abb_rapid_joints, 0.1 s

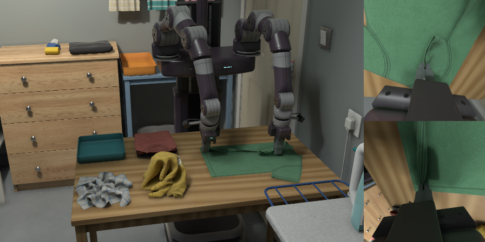R joints -14 57 40 58 7 44 -82, 400 -84 26, -35 0 -94, 94 0 -35, 3. L joints 1 67 13 79 0 25 -91, 477 197 26, -9 0 -100, -100 0 9, 3. Torso joints 815. Base. Camera 1917 -449 792, -91 16 -38, 18 98 -1
T_ROB_R: MoveAbsJ [-14.1,57.3,40.5,57.9,7.1,44.4,-82.0], vmax, fine, tool0;
T_ROB_R: g_MoveTo 2.8;
T_ROB_L: MoveAbsJ [1.2,67.4,13.0,79.5,0.1,25.3,-91.3], vmax, fine, tool0;
T_ROB_L: g_MoveTo 3.3;
Set_torso [815.4];
Set_base [0.0,0.0,0.0];

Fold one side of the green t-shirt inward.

T_ROB_R: MoveAbsJ [-14.2,57.4,40.3,57.8,6.9,44.6,-81.7], vmax, fine, tool0;
T_ROB_R: g_MoveTo 9.8;
T_ROB_L: MoveAbsJ [1.1,67.7,12.7,78.9,0.1,25.9,-91.3], vmax, fine, tool0;
T_ROB_L: g_MoveTo 10.3;
